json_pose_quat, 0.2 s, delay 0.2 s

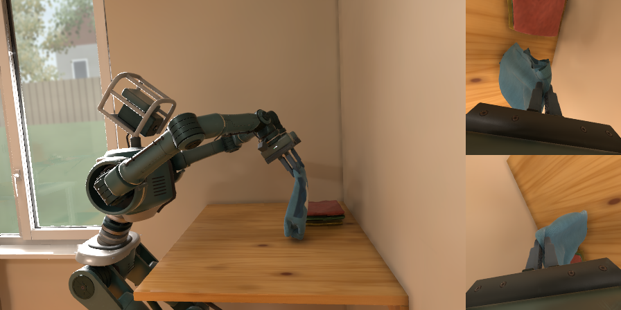R 602 -53 259, 54 -2 -84, -83 16 -53, 7. L 621 86 257, 52 -16 -84, 84 -6 53, 8. Base. Camera 579 -1209 451, -16 98 -11, 99 15 -6
{"right": {"position": [0.602, -0.053, 0.259], "rotation": [0.206, -0.620, 0.733, -0.190], "gripper": 0.007}, "left": {"position": [0.621, 0.086, 0.257], "rotation": [0.244, 0.713, 0.641, 0.145], "gripper": 0.008}, "base": [0.000, 0.000, 0.000]}

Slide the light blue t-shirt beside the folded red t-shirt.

{"right": {"position": [0.656, -0.056, 0.260], "rotation": [0.240, -0.588, 0.736, -0.235], "gripper": 0.006}, "left": {"position": [0.682, 0.083, 0.259], "rotation": [0.288, 0.714, 0.612, 0.180], "gripper": 0.005}}
